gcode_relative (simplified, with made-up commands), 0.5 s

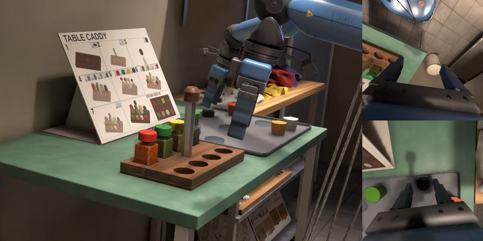R 534 -533 53, 29 -2 -96, -9 -100 0, 54. L 267 238 174, 17 2 -98, -12 99 0, 94. Base. Camera 46 1283 422, 30 -93 -23, -94 -32 8

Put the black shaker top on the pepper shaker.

T1 G91 G1 X-1.3 Y-1.3 Z-18.1
